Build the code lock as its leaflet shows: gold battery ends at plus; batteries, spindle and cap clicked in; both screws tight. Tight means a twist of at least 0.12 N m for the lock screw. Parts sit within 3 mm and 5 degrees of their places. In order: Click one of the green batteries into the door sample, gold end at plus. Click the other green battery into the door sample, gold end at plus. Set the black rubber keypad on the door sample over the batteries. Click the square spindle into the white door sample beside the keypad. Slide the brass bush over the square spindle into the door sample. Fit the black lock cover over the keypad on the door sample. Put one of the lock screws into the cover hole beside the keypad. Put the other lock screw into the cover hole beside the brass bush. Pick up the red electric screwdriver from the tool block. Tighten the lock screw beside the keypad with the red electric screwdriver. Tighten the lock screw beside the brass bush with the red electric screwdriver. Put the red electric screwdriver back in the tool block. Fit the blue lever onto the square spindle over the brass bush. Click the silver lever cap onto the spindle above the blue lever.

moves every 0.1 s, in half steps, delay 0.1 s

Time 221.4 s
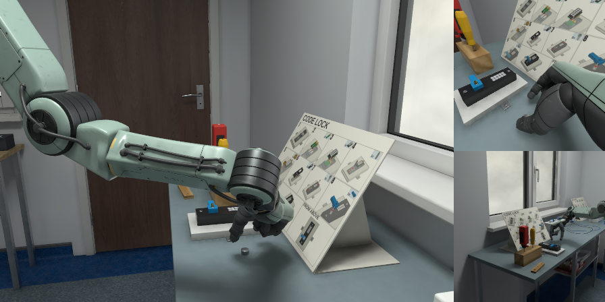C514 R512581417464584542576500565038t519518651i519597652m508552589r487548580e432518394

hold
Rt500494498
hold
Rt500499500
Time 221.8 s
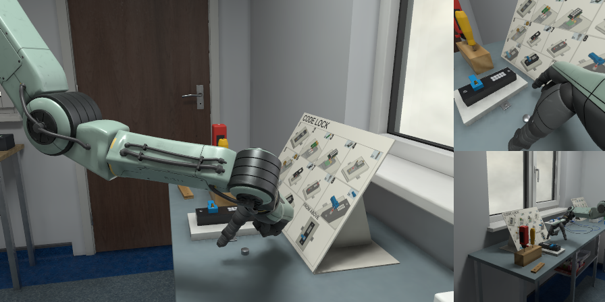C514 R512581417464584542576500565081t519488648i519625648m508552589r487548580e432518394

hold
hold
hold
hold
hold
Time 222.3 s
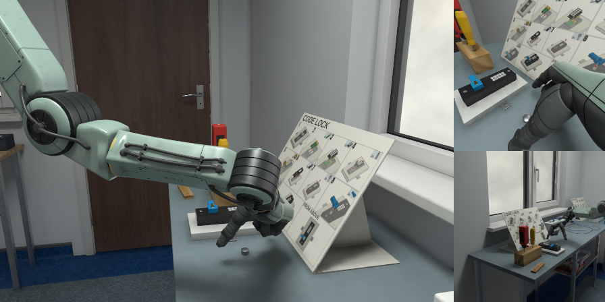C514 R512581417464584542576500565082t519487648i519625648m508552589r487548580e432518394

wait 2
R501502498497500498500t500507501i500491502
R504502498495500494500t500511501i500488502
R505506496488500486500t500513501i500486501
R506508495481500481500t500511500i500489500
R506510495476502475500t500511500i500489500
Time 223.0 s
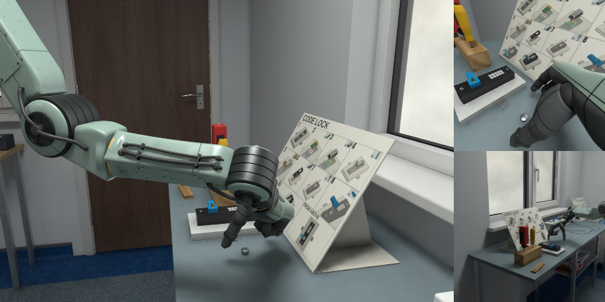C514 R513582417469587537576499565066t519498649i519613650m508552589r487548580e430520395

R505512494470502470500t500510499i500490495
R502512494469500472500t500510494i500489490
R501508496472500474500t501511487i502490485
R500506497477500478500t502510483i503491485
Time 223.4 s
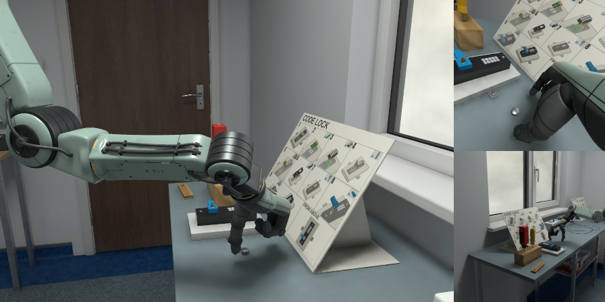C514 R515585414488598518576498565044t519511647i519598645m508552589r487548580e419526400

R500506500482500484500i503491490
R500504500488500489500t501506492i501491496
R500502500493500492500t501508496
Rt500510498i500495500
